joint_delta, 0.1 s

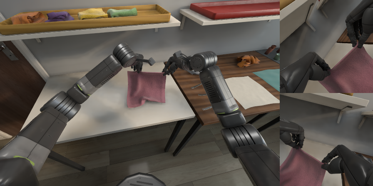R joints 58 15 -30 82 44 -69 27, 648 -51 152, 7 46 -89, 96 20 17, 0, tips 17 38 126, 23 51 126, 9 51 127, -12 47 122, -28 49 109. L joints 69 22 -51 89 29 -77 38, 650 95 152, 22 0 -98, -96 16 -21, 0, tips 14 -41 125, 20 -52 126, 5 -51 126, -12 -47 122, -28 -49 110. Torso joints 235. Base. Head 8 42. Camera 124 12 542, 67 10 -74, 14 -99 -1

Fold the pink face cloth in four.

R506495500478501514487500t502535483i496482492m496488493r500500500l500500500 L511498487477507517500500t505467484i499520491m500509495r500500500l500500500 B500500500 E501500
